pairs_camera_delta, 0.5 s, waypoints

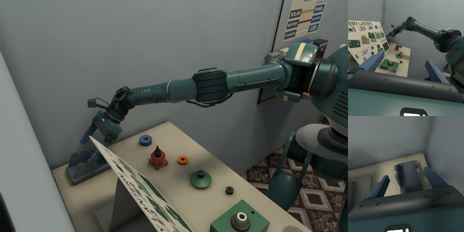R -280 107 777, -60 80 0, -59 -44 68, 93. L 387 158 364, -67 -34 66, 73 -43 53, 110. Base. Camera 607, -1 -84 -55

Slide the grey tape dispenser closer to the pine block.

R: position x=-18 y=+42 z=+17 rotation rx=-0.2 ry=-0.7 rz=+0.4 | L: position x=+0 y=+0 z=+0
